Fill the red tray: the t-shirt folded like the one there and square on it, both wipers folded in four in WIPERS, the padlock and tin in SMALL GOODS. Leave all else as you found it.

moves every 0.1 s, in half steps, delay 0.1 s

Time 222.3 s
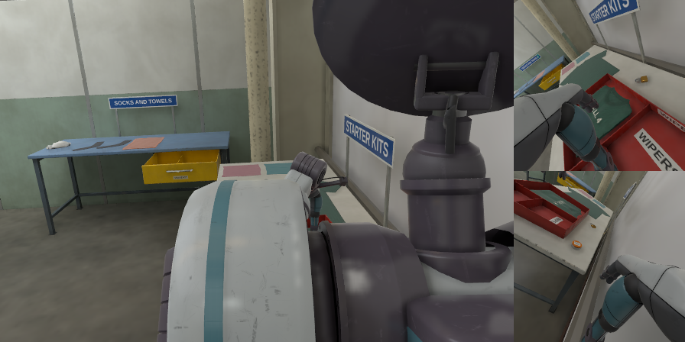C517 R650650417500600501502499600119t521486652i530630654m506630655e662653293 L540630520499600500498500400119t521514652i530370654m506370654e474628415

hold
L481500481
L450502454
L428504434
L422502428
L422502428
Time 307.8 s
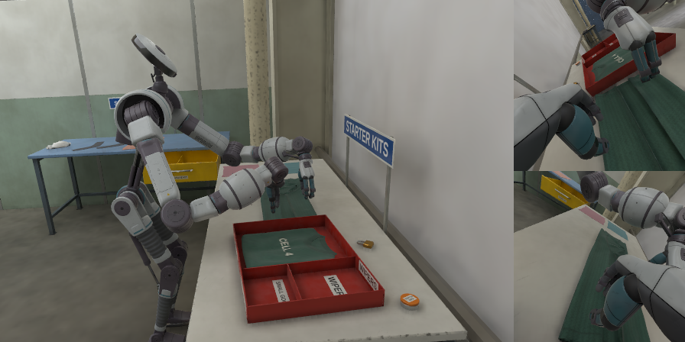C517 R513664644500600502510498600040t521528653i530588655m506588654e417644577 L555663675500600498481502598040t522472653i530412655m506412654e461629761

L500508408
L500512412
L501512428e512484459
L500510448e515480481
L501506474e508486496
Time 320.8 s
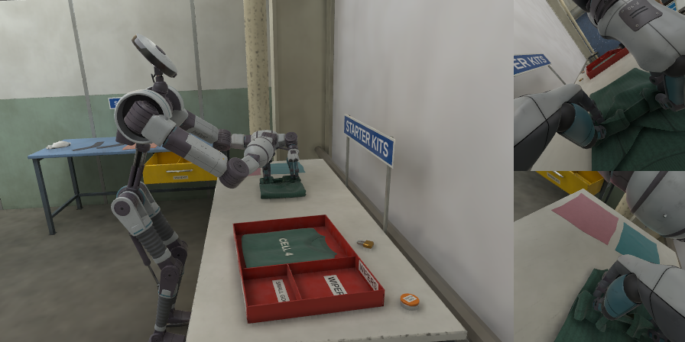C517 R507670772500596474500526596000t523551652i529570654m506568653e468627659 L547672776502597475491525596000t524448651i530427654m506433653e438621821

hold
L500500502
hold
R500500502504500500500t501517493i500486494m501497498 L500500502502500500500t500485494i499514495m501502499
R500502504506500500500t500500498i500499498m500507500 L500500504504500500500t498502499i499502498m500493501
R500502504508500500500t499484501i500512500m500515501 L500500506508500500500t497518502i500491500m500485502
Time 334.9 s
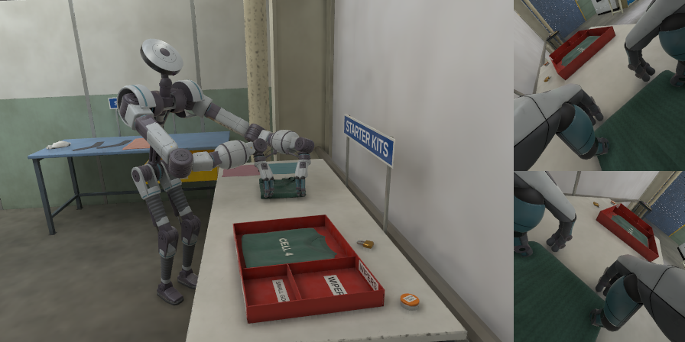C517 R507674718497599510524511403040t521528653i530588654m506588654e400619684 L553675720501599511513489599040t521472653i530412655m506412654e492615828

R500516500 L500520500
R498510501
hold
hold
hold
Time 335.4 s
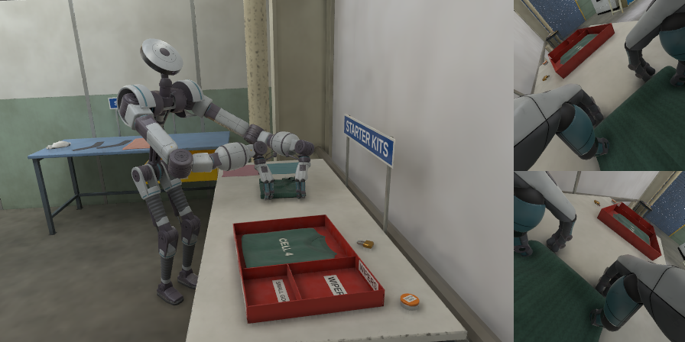C517 R507677718498599510524510403040t521528653i530588654m506588654e400619684 L553678720502599511513489599041t521473653i530412655m506412654e491616827

R502504499 L500504500
R502506499 L500506500
R501506502
Rt501500501 Lt501499499
hold
hold
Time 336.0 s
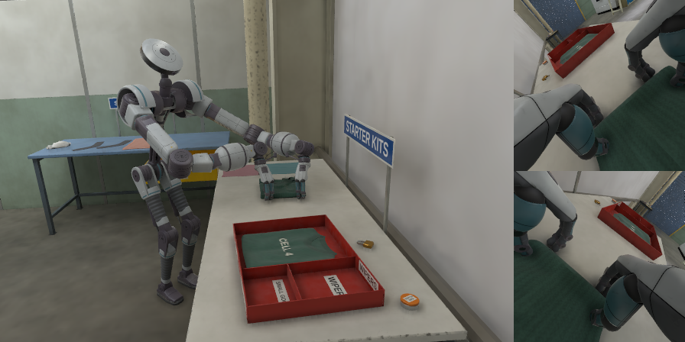C517 R507678718498599510524511403040t521528653i530588654m506588654e400620685 L553679720502599511513489599041t521473653i530412655m506412654e491616827

R500504500 L500506500i500500499
R500508500
Rt501499500 L500506500t502499501
hold
R502506499
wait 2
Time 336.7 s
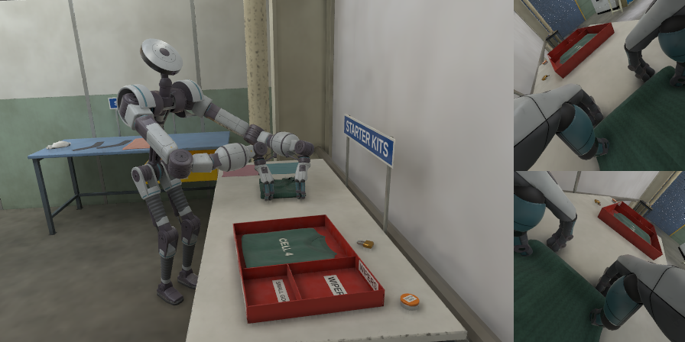C517 R507678718498599511524511403040t521528653i530588654m506588654e400620685 L553679720502599511513489599040t521473653i530412654m506412654e491616827

Ri500501501
hold
hold
Lt502499500
Ri500502500
hold
hold
Rt502499499i500502500
hold
Ri500503500
Ri500503501
Rt501500501 Lt502499500
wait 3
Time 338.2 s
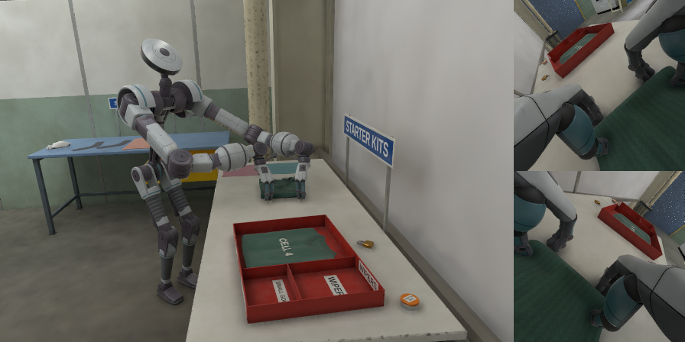C517 R507678718498599510524510403041t522527653i530588655m506588654e400620685 L553679720502599511513489599040t521472653i530412654m506412654e491616827

Ri501503500 Lt502499500
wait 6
R500506503t500501500i499501500 L501506502
R499506506t500502500i499500500m500499500 L501506504t501498500m500502500
R499506506t500501500m500500501 L502506506t500499500i500499500m500501500
R499506506t500506499i500495499m500498499 L502506506t500494499i500502500m500502500
R498506507t501514497i500490498m500495498 L500506507t500499500i500500501
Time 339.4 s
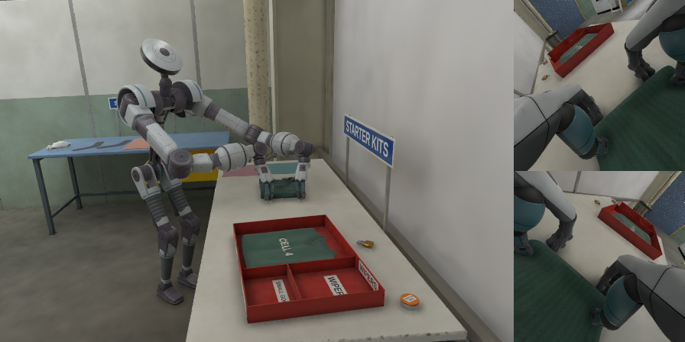C517 R507678718498599510524510403039t521529653i530590654m506588654e400620685 L553679720502599511513489599038t522471653i530411654m506413654e491616827

R499506508t501516496i500489498m500494498 L500508507t500497500i500503500m500505500
R499506506t502522494i500486497m500492498 L502508506t500498501i500504500m500505500
R501506504t502520494i500487497m500493499 L502508506t500498501i500506500m500505500
R499506506t502516495i500489497m500493499 L502508506t500498501m500505500
R499506506t501513496i500491497m500494499 L503508508t500497500i500505500m500505500
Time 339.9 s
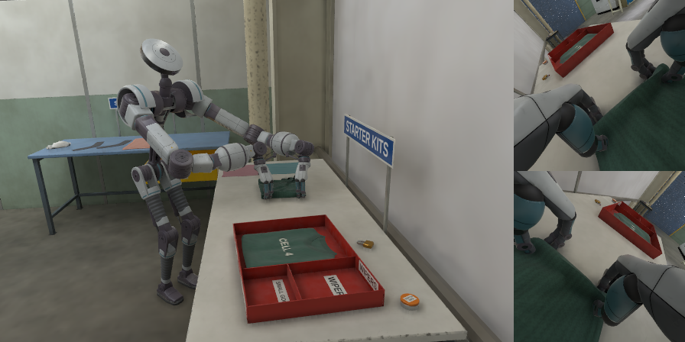C517 R507678720498599510524511403010t523548649i530575652m506580652e400621686 L553679722502599511513489599028t521466653i530416655m506418654e491617829

R499506506i500490498m500494499 L502508509t501497500i500505500m500505500
R499506506t501513496m501494499 L502508509t500496500i500505500m500505500
R500506507t501514496i500488497m501493499 L503508508i500506500m500505500
R500506507t501515495i499487496 L504510509t501497501i500506500m500506500
R499506508t501516495i499486496m500492498 L504510509t501497500i500507499m500506499
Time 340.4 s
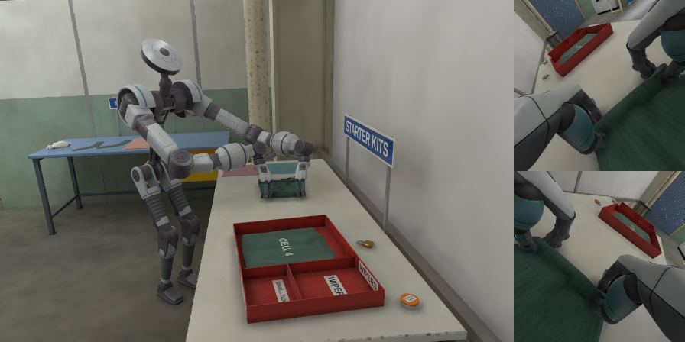C517 R506678721498599510523510403006t524550649i530575653m506576653e400621686 L553679723502599511513489599017t521461653i530422655m506425655e491617830

R498506507t501516494 L503510510t501496500i500508499m500507499
Ri500485495m500492497 Lt500495500i500508499m500507499
Rt501518493m500492497 Lt500499500
Ri500484494 Lt500496499i500504499m500503499
Rm500492497 Lt501484495i499512496m501507497
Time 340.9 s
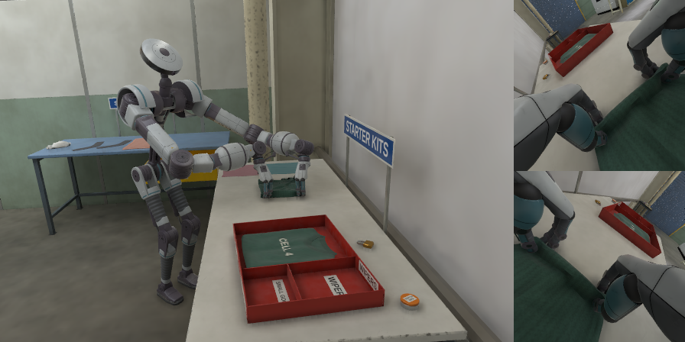C517 R506678723498599510524510403005t524550650i530574654m506575653e400621687 L553679724502599510513489599010t521460654i530428655m505430656e491617831

Lt503473491i499518493m501510495
Lt503469488i499520491m501512494
Rm501492497 Li499518493
hold
Lt503472489
hold
Lt503471489i500517492
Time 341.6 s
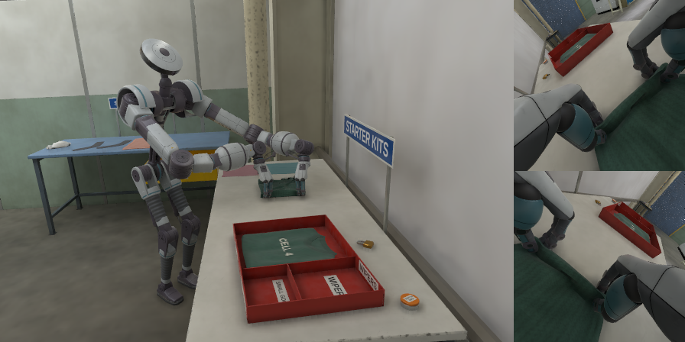C517 R506678723498599510524510403004t524550650i530574654m506574654e400621687 L553679725502599511513489599004t521456653i528433654m506432655e491617831

Lm500511495
hold
hold
Lt504471489
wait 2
R500500500499502498500 L501504502497500502500
R498492501 L501498504496500505500
R498484501496500498500t501519493 L500488507495500504500
R500476503494500499500e508486494 L500478507494500502500
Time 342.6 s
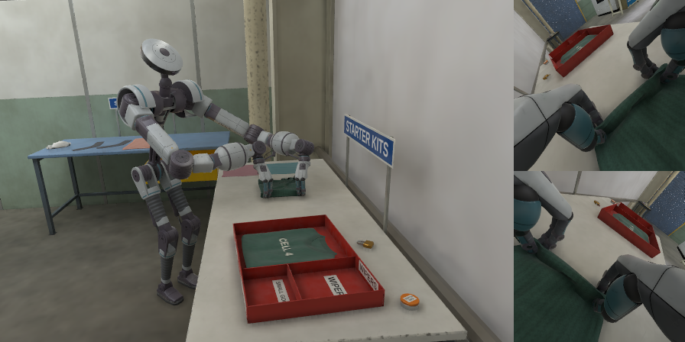C517 R506677723499600510523510403004t524549651i530574654m506574653e400621687 L553678725500600510513490599003t521456653i528432654m505432654e491617832

R498470507493500500500m500492497e512482496 L499470508493500500500i501518493
R497464510493500500500i500484494e514482499 L499466508492500499500
R499462508492500499500 L500464510492500499500
R499464508490500500500t501520492m501492497 L499464508491500502500
R499466508491500502500i499483494 L500464507491500502500
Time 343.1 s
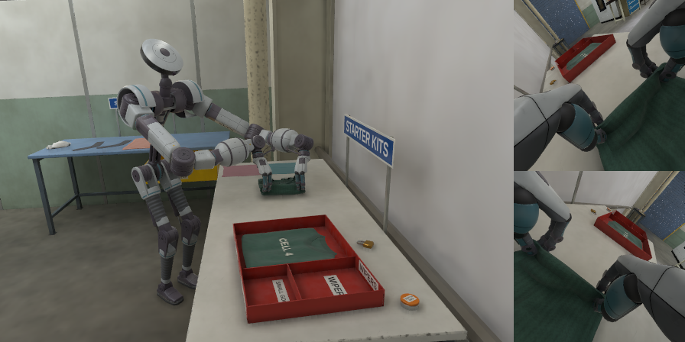C517 R506668724500600503523503403004t524550651i530574654m505573654e403617686 L553670727500600503513497599003t521456653i529432654m505433654e491617838

R499464508493500500500 L500464507492500499500e503492525
R499464508493500500500 L499464508492500499500e505492526
R499464508491500502500m500491497 L499464508493500500500
R499468508491500502500e519474499 L499470508493500500500
R499472506493500500500e517466493 L499474506493500500500
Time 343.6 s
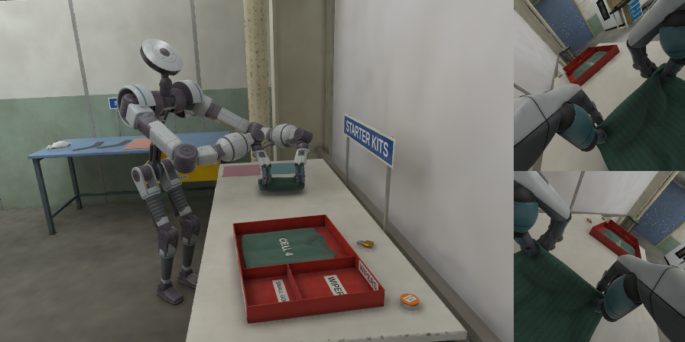C517 R505659726500600496523496403004t524549651i530574654m506573654e407613687 L553660728501600496513504599003t521456653i529432655m505433654e492615844

R500480503t501521492i499483494m501491496e513466491 L499480506496500501500
R500486503497500500500e511472492 L500486503496500501500
Ri500482494e508482494
Rt501522491i500482493
hold
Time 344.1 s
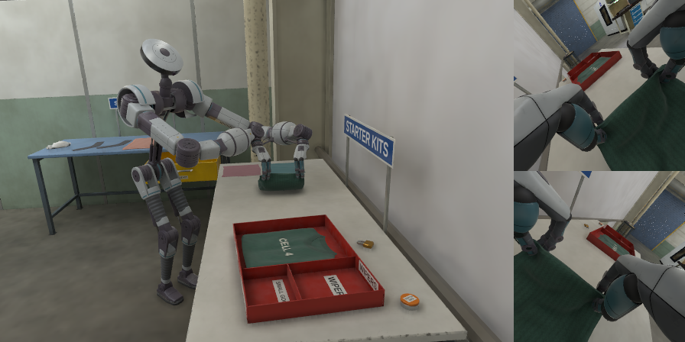C517 R505654727501600491523491403004t524549652i529573654m506572654e411606685 L552655729501600491513509599003t521456653i529432655m505433654e492615847

Rm500491496
hold
Ri500482493
hold
R499496498 L500498500
R500490497498498501500 L500490500500498500500
R501480494497496500500e506474491 L502480499497496500500
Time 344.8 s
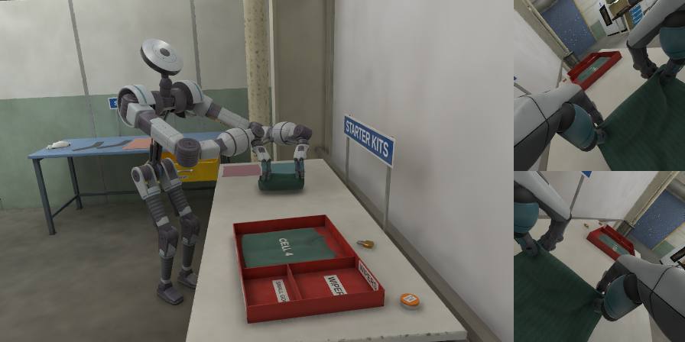C517 R505653726501600491523491403004t524549652i530573654m505572654e411606684 L552655729500600491513509599003t521456653i529432655m505433654e492615847

R500470493494496499500e508462484 L502470499496496501500
R500460490494496499500e509454481 L500462500494496499500
R501456487496494501500e507454480 L499456498494494499500
R503448483493492500500e505450479 L499450498493492500500
R501448484493490500500e503448478 L500448500493490500500
